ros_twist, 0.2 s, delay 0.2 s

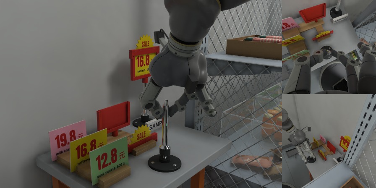R 495 -61 138, 38 -34 -86, -56 -82 8, 7, tips 0 -17 175, 30 95 176, 0 13 177, -30 103 173. Base. Camera 167 504 363, 55 -78 -28, -82 -58 0

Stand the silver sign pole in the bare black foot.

twist: {linear: {x: 0.001, y: -0.001, z: -0.017}, angular: {x: 0.00, y: 0.00, z: 0.00}}
gripper: {position: 0.000}
thumb: {thumb_x: 0.000, thumb_y: 0.000, thumb_z: 0.000}
index: {index_x: 0.000, index_y: 0.000, index_z: 0.000}
middle: {middle_x: 0.000, middle_y: 0.000, middle_z: 0.000}
ring: {ring_x: 0.000, ring_y: 0.000, ring_z: 0.000}
cmd_vel: {linear: {x: 0.000, y: 0.000}, angular: {z: 0.00}}
